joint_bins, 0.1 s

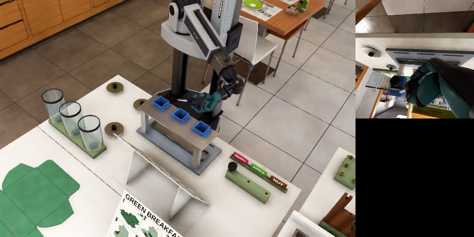R joints -68 73 74 -69 -88 -49, 431 375 939, 74 -63 24, 42 15 -89, 32, tips 15 21 122, 23 66 123, 6 69 123, -8 28 64, -17 31 56. Torso joints 654. Base. Camera 1425 1010 2067, -55 -40 -73, -64 77 6

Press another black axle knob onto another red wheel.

127 127 125 128 131 116 45 128 128 128 128 128 128 128 128 128 128 128 128 128 128 128 128 128 128 128
